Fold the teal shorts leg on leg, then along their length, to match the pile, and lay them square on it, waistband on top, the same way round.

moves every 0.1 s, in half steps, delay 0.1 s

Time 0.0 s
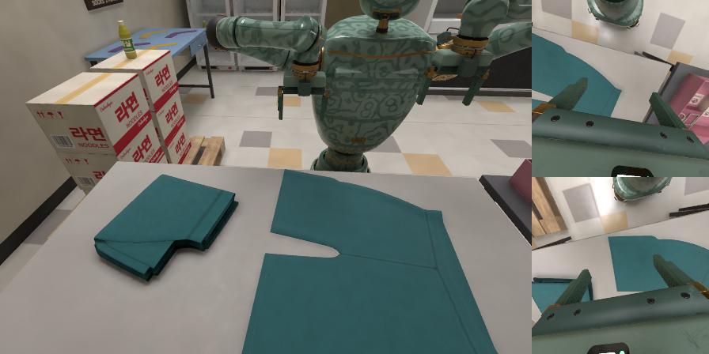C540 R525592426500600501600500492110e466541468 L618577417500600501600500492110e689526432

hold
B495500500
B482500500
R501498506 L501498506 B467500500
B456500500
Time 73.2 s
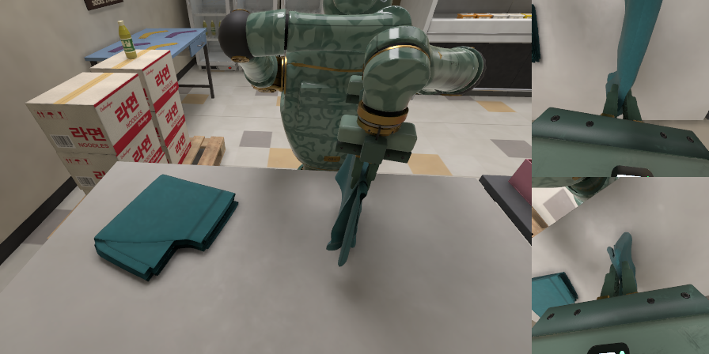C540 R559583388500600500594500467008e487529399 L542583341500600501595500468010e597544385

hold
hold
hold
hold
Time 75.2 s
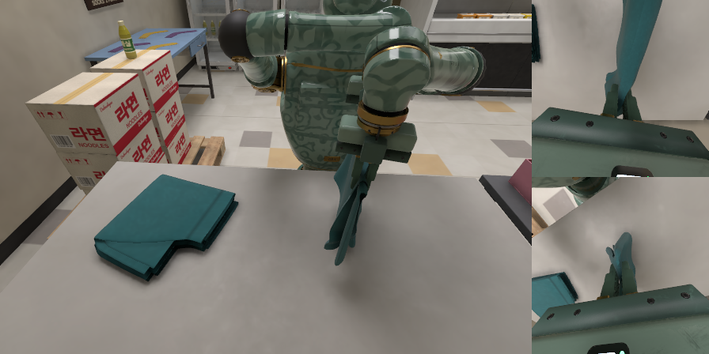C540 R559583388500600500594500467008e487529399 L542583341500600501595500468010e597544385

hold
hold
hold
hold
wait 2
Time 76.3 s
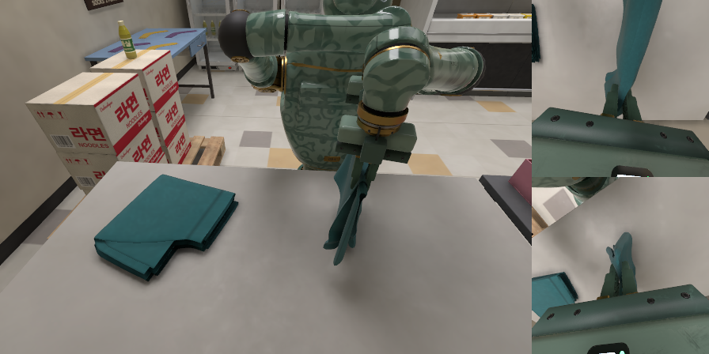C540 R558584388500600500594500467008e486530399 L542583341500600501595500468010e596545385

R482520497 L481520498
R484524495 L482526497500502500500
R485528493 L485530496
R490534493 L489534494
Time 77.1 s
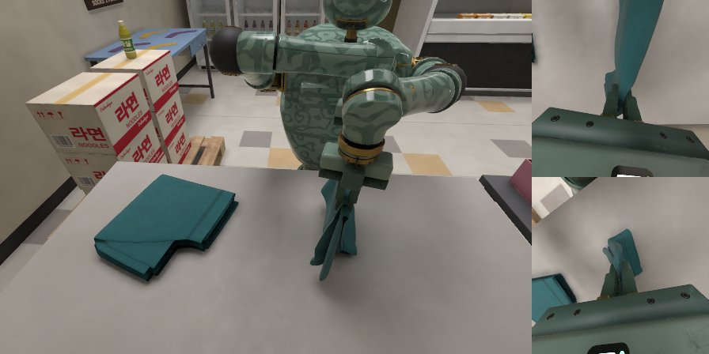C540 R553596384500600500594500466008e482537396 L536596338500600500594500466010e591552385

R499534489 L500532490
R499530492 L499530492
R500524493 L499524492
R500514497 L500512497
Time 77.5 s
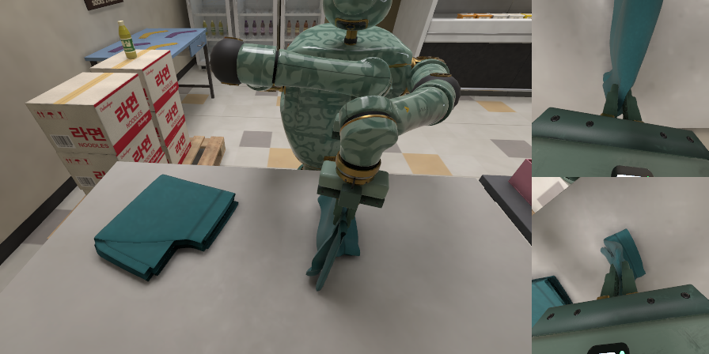C540 R552604382499600500594501466008e482541394 L536604336500600500594500466010e589557385

L500502500
hold
hold
hold
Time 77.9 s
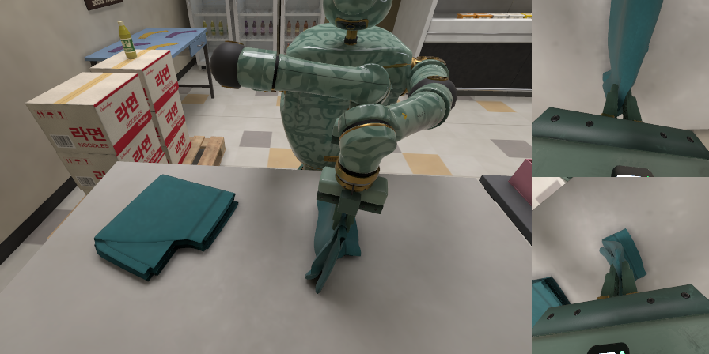C540 R552606382499600500594500466008e482542394 L536606335500600500594500466010e589558385

hold
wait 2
B500498500
B500492500
B500483500
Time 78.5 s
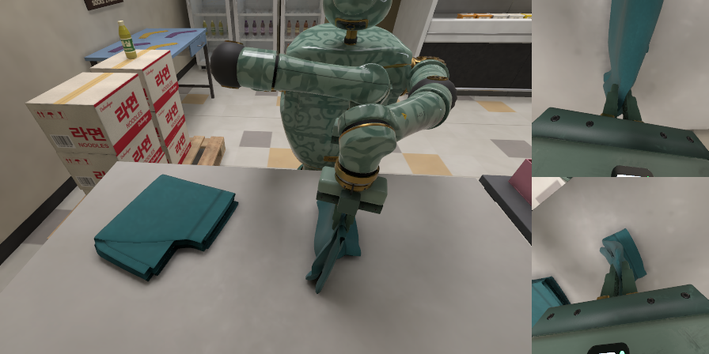C540 R552606382499600500594501466008e481542394 L535606335499600500594500466010e588558385

B500474500
B500466500
B500459500
B500452500
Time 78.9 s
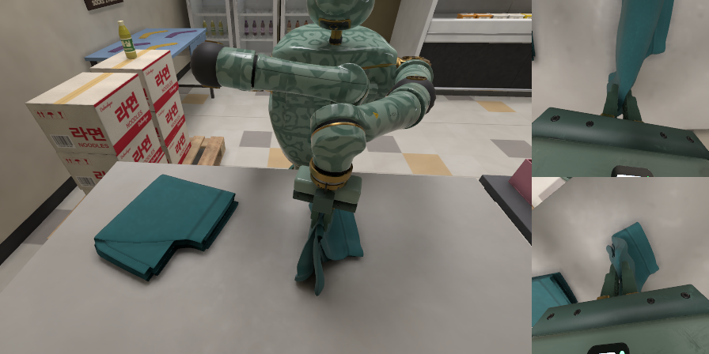C540 R540606382499600500594501466008e471542395 L523606336500600500594500466010e578558386

B500446500
B500442500
B500439500
B500438500
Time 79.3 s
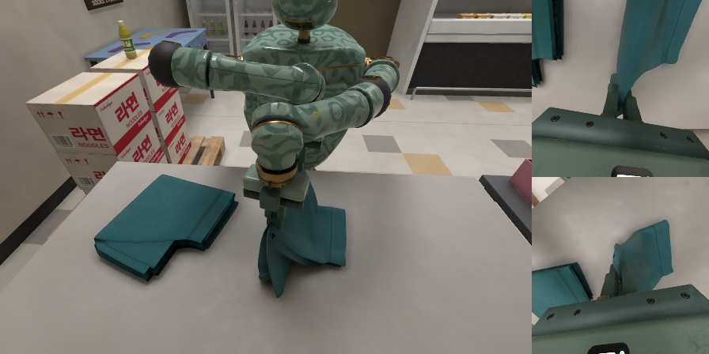C540 R516606384499600500594500466008e448542397 L499606338500600500594500466010e556558387

B500438500
B500439500
B500442500
B500446500
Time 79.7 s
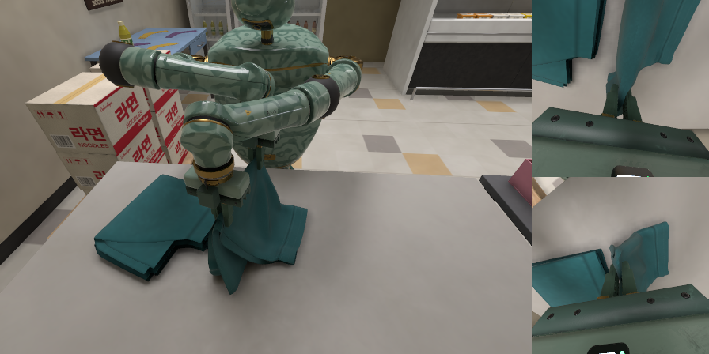C540 R489606386500600500594500466008e422542399 L473606340500600500594500466010e529558389

B500451500
B500459500
B500466500
B500474500
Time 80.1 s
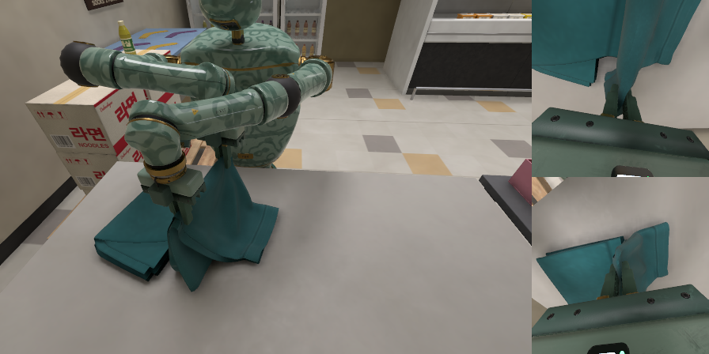C540 R469606388500600500594500466008e401542400 L453606342500600500594500466010e508558391

B500483500
B500492499
hold
hold
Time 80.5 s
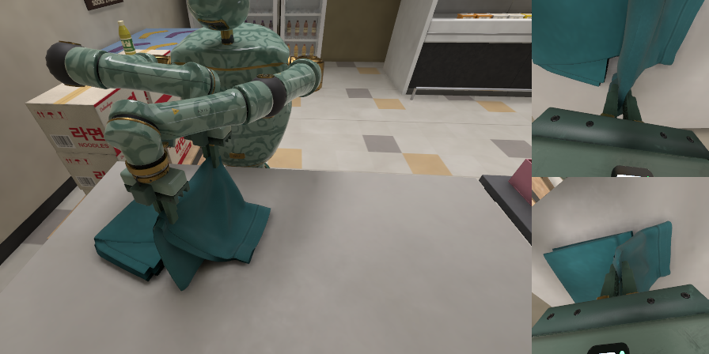C540 R463606388500600500594500466008e393542401 L446606342500600500594500466010e500558392

hold
hold
hold
hold
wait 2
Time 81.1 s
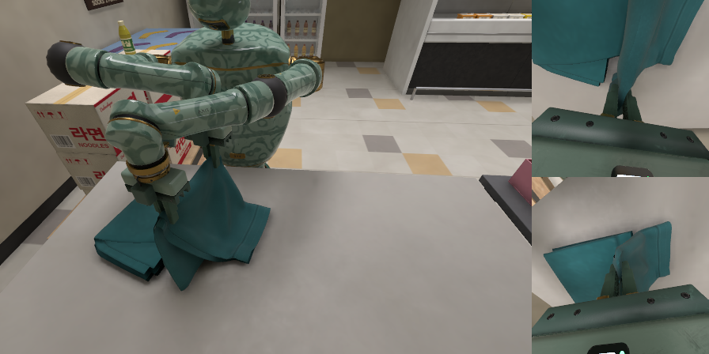C540 R463606388500600500594500466008e393542401 L447606342500600500594500466010e500558392

hold
R502498501 L504498501 B500500499
R504498501 L507498500 B500500498
R509498502500498500500 L510498500500498500500 B500500496
R512498501500496500500 L514498498500496500500 B500500493
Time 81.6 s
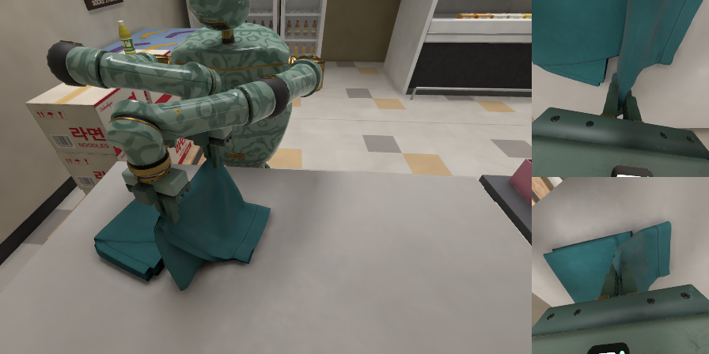C540 R464606388500600500594500466008e393542401 L447606342500600499594500465010e501558391

R513500500500496500500 L520498497500496500500 B500500491
R514500501500496500500 L522498497500496500500 B500500489
R517498501500496500500 L527498498500494500500 B500500487
R520498500500494500500 L530498497500494500500 B500500486
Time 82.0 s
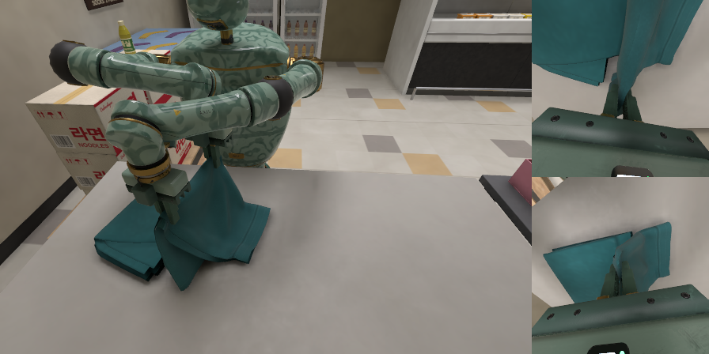C540 R464606388500600500594500466008e393542402 L447606342500600499594500466010e503558388

R523498500500494500500 L532498497500494500500 B500500484
R526498499498494499500 L536498495500494500500 B500500483
R528498499498492499500 L539498495500492500500 B500500481
R530498497500492500500 L542498494502492501500 B500500480
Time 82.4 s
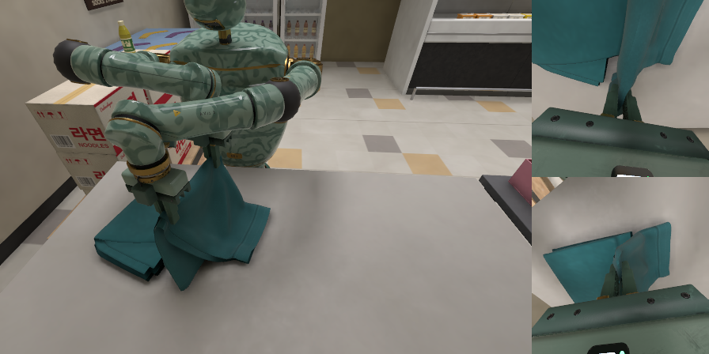C540 R464606389500600500594500466008e394542405 L447606342500600499594500466010e507557384

R531498499499492502500 L544498496502492501500 B500500479
R531498499499492502500 L546498495500492500500 B500500478
R533498500500492500500 L548496494500492500500 B500500477
R533498500500490500500 L549498495500490500500 B500500477
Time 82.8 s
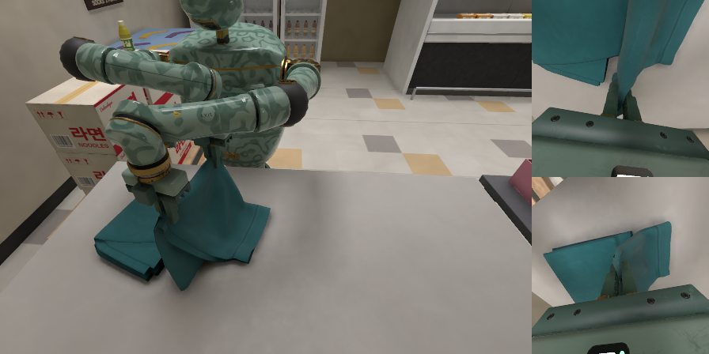C540 R464606388499600500594501466008e395542409 L447606342499600499594500466010e510557379

R534498498500490500500 L549498495501490498500 B500500476
R536498500498492499500 L550498493501490498500 B500500476
R534498501498492499500 L550498493500492500500 B500500476
R534498498500490500500 L550498493500492500500 B500500476
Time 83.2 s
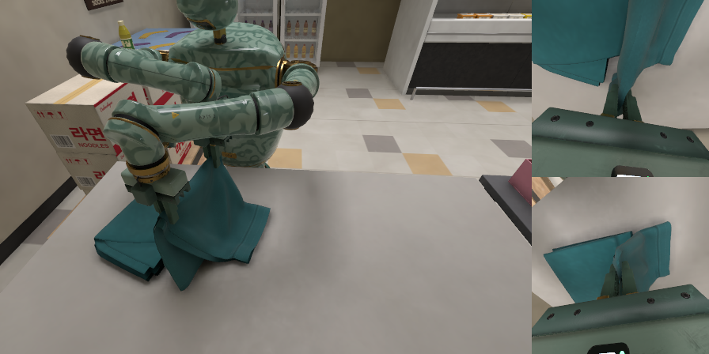C540 R464606388499600500594500466008e396542413 L447606342500600499594500466010e512556374

R534498498500490500500 L550498493500490500500 B500500476
R534498498500492500500 L548498494500490500500 B500500477
R533498500500492500500 L546498495500492500500 B500500477
R530498500500492500500 L545498494500492500500 B500500478
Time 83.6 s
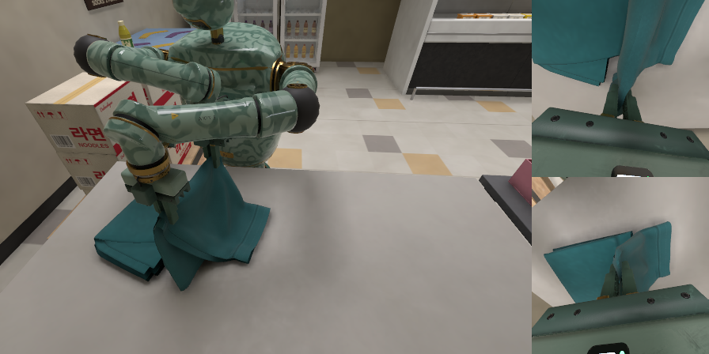C540 R464606388499600500594501466008e398542417 L447606342499600499594500466010e514556370

R528498499498492499500 L542498494500492500500 B500500479
R528498499498492499500 L541498496501492498500 B500500480
R527500501500492500500 L538498496501492498500 B500500481
R524500498500494500500 L536498495500494500500 B500500483
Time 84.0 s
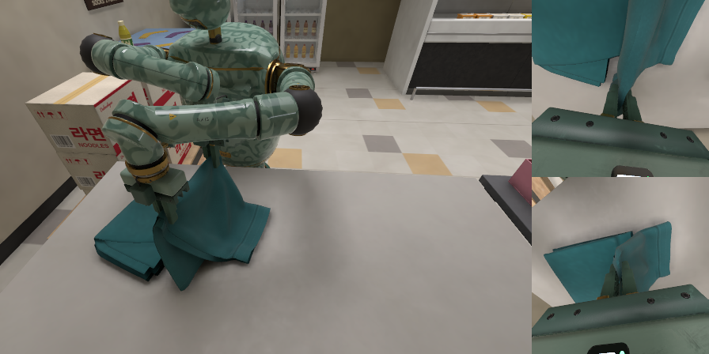C540 R463606389500600500594500466008e399543421 L446606342500600499594500466010e515555367

R521498499500494500500 L532498494500494500500 B500500485
R520498500500494500500 L528498496500494500500 B500500486
R517498501 L524496498500496500500 B500500488
R514498501500496500500 L521496499500496500500 B500500490
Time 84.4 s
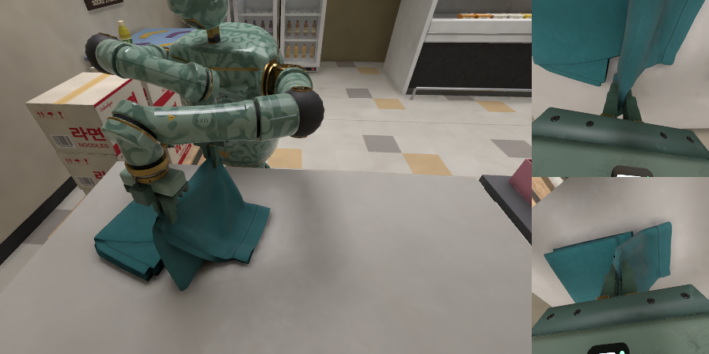C540 R463606388500600500594500466008e401543424 L446606342500600499594500465010e516555365

R512498501 L517498498 B500500492
R510498500 L511500499500498500500 B500500494
R506498499497498500500 L508498499 B500500496
hold
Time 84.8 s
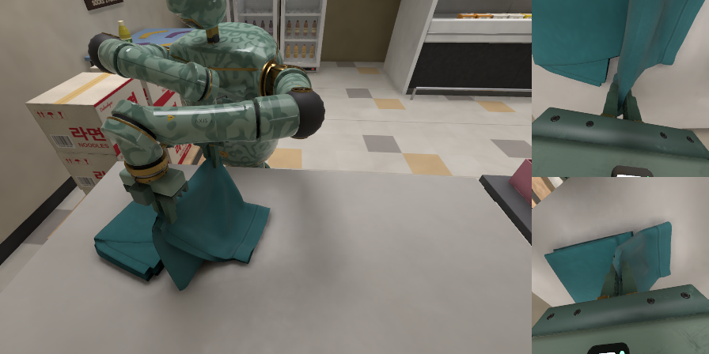C540 R463606388500600500594500465008e401543425 L446606342500600500594500465010e516555364

R500498503500500500500
hold
hold
hold
R491498506 L491498506
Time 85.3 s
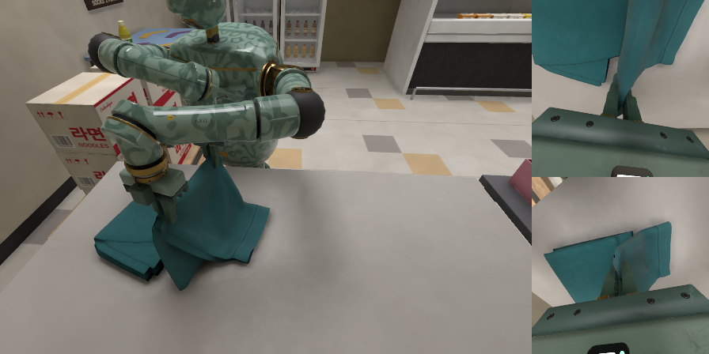C540 R463606388500600500594500466008e401543426 L446606342500600500594500465010e516555364

R481498508 L481498508
R473498512498500499500 L473498512498500499500
R469498514500500497500 L469498514
R466498514 L466498514500500497500
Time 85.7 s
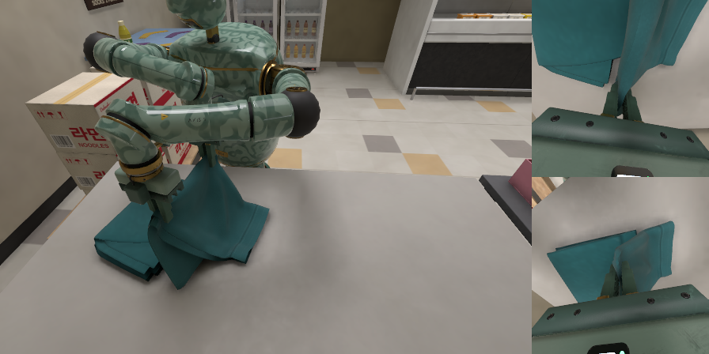C540 R460606390500600499594500466008e397543426 L443606343500600499594499465010e513555364

R466498514 L463498515
R462500516498500499500 L462498516498500499500
R459500517500500497500 L461498518498498499500
R458498518500500497500 L458500518
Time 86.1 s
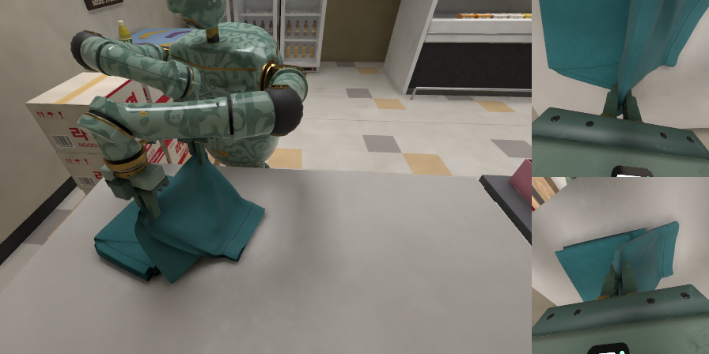C540 R452606393502600499594498466008e388542429 L435606346502600499594498465010e505554365

R457498517500500497500 L457500517500500497500
R458502516500500497500 L458502516498500496500
R458506516498500496500 L458506516498500496500
R459510517498500496500 L461510515498500496500
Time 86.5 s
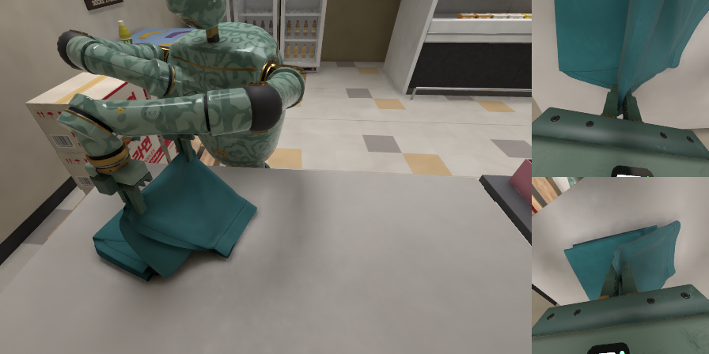C540 R443606396505600498594495466008e378543432 L426606350505600499594495466010e495553367

R462510516498500496500 L463510515498500496500
R466512514498500496500 L465510513497500498500
R467514513498500496500 L467512513497500498500
R469516511501500496500 L470516513496502495500
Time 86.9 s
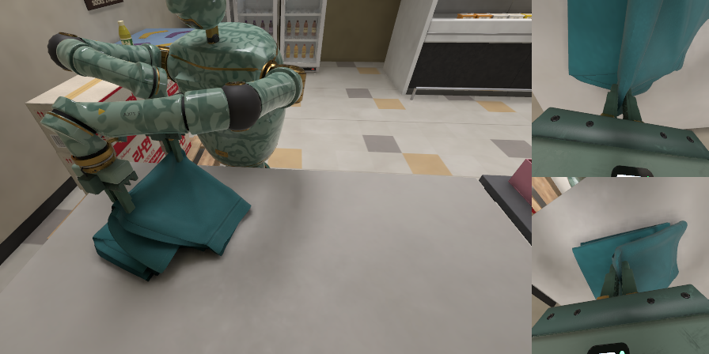C540 R435609399508600497594491466008e368545437 L418609353508600497594492466010e485554370

R472518511501500496500 L472520511
R477520510500500497500 L476520509498500496500
R480518510498500499500 L480518507
R484516508500502497500 L484516508498500499500
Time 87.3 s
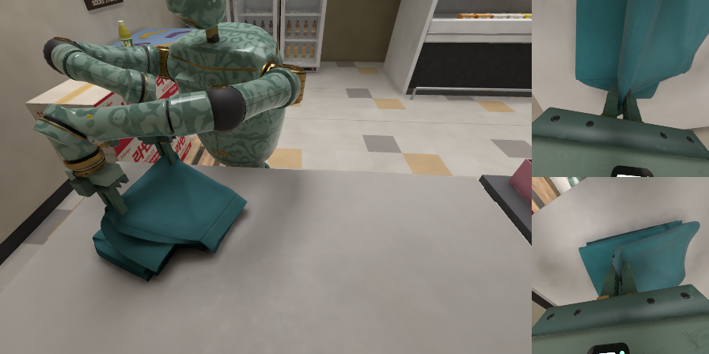C540 R428613401511599496594488467007e361549441 L412614355511599496593488466010e477557374

R487514507500500497500 L487514507498500499500
R492508504498500499500 L492508504
hold
L502498501500500500500
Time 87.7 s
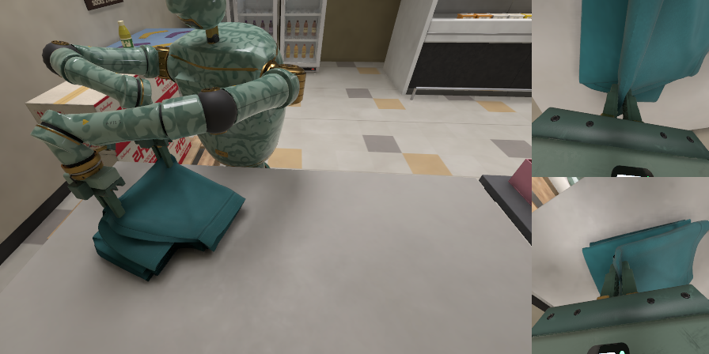C540 R425617402513599496593486467007e358551443 L409617356513599495593486466010e473559376

hold
hold
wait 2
R495502504 L495500504
R488508506498500499500 L488506506
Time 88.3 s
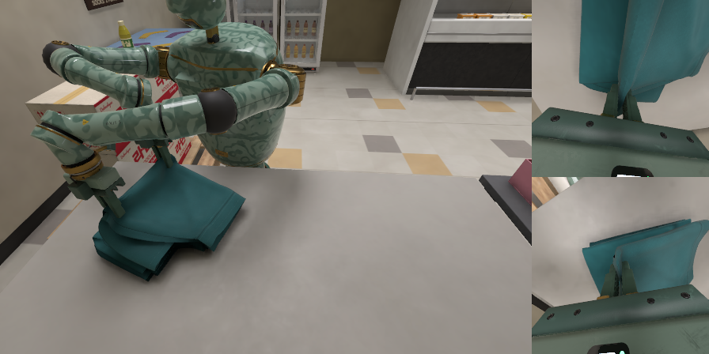C540 R426617403513599496593487466007e358551443 L409617356513599495593486466010e473559376

R484512508 L484510508500500497500
R483514509 L483514509
R482514511500500497500 L480516510
R480516510 L480518510
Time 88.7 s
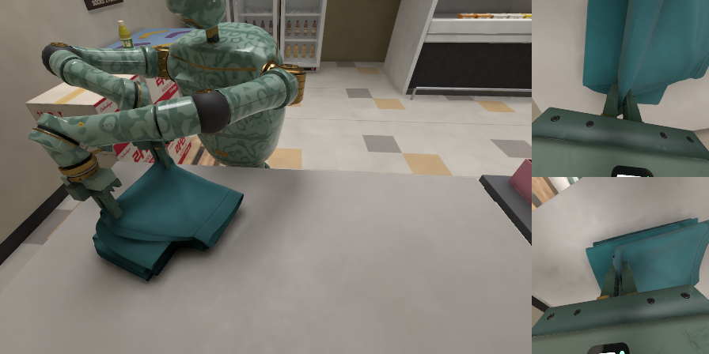C540 R422619404513599495593486467007e355553445 L406619358514599495593485467010e469561378

R479520511 L479518511498500499500
R480522510 L480520510
R480522510498500499500 L481522508498502499500
R481520508 L483522509498502499500
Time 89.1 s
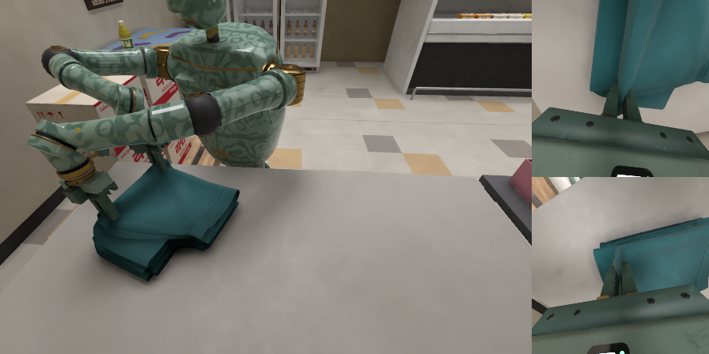C540 R418624406515599495593484467007e351556448 L401624360515599495593484467010e463564382

R484520508500500497500 L484520508
R487520507 L485518506498500499500
R488516506 L488516506
R491512506 L491514506
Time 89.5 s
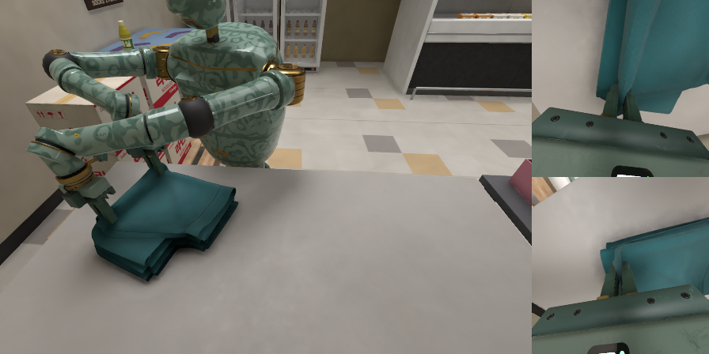C540 R414629407516598494593483467008e347559451 L398628361516599494593483466010e458568387

R495508504 L495506504500500500500
R499502502500502500500
hold
hold
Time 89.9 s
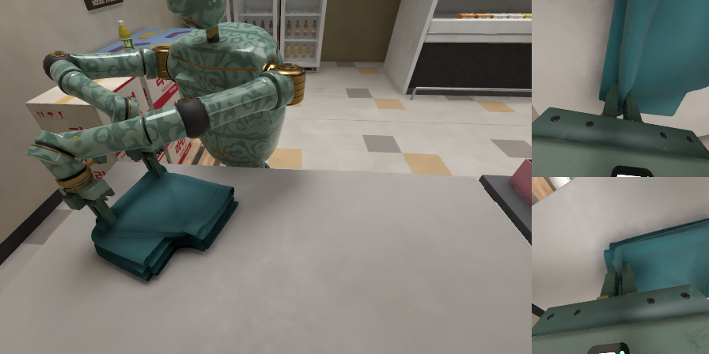C540 R413630408517598494593482467008e347560452 L397630362517598494592482466010e455570390

R499496502500498500540 L499498502500500500540
R499492502500498500540 L499494502502500501540
R499490502500500500540 L499492502500500503540
R502492501500500500540 L500492500499500502540
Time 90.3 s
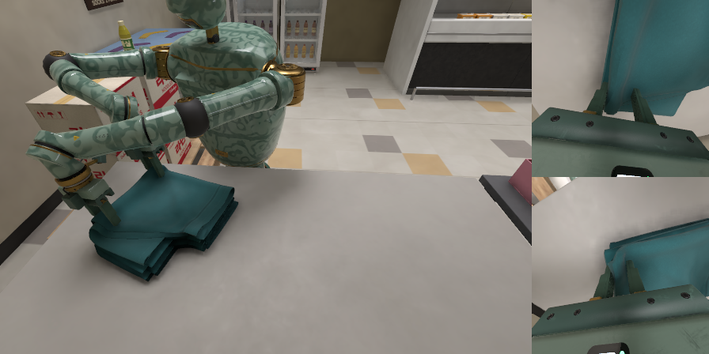C540 R413630408517598494593482467037e346560453 L396630362517598494592482466050e455570390

R502494501500500500540 L503494500500500500540
R502494501499500502523 L502494501500500500511
R500494500 L500492500
R502492501 L500490500
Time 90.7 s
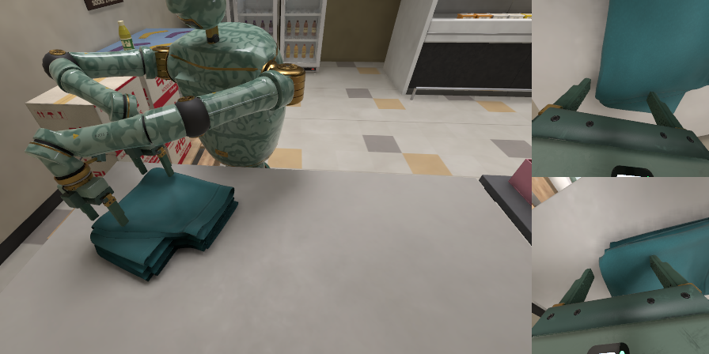C540 R413628408516598494593482467100e346559453 L396629362516599494593483466100e456569389

R502486501502500501500 L502486501500500503500
R502482501502500504500 L502482501502500504500
R503476500502500507500 L504476501504500505500
R504470501502500507500 L504470501502500507500
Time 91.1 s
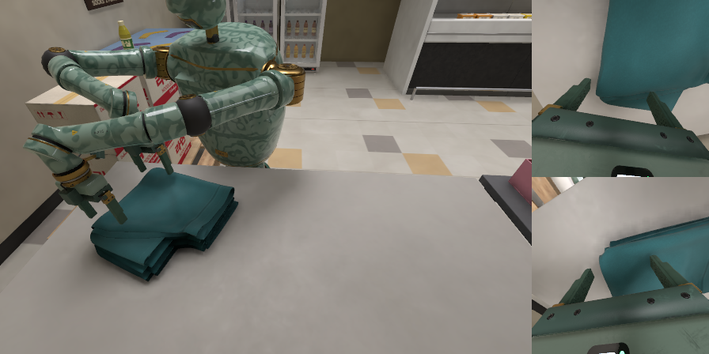C540 R413626408515599495593484467100e347557452 L396626362515599495593484466100e457567388

R506464499501500506500 L506464499502500507500
R506462499501500506500 L507462498502500507500
R507462500502500507500 L507460500502500507500
R510460500504500508500 L507460500502500507500
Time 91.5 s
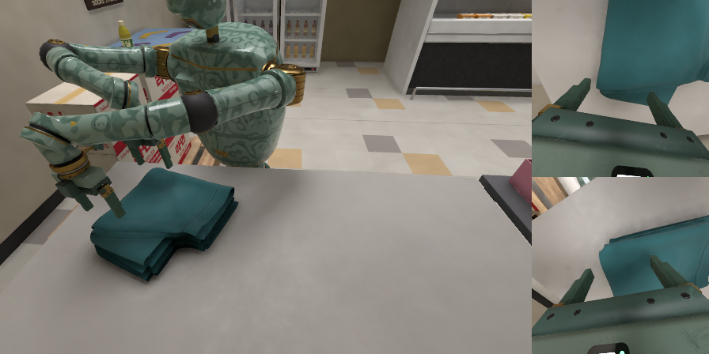C540 R414619408510599496594489467100e350551451 L397619361510599496593490466100e462563383

R510458500504500508500 L511458499504500508500
R512454501504500508500 L513454500504500508500
R514450501503500510500 L514450501504500508500
R514452501503500510500 L513450500504500508500
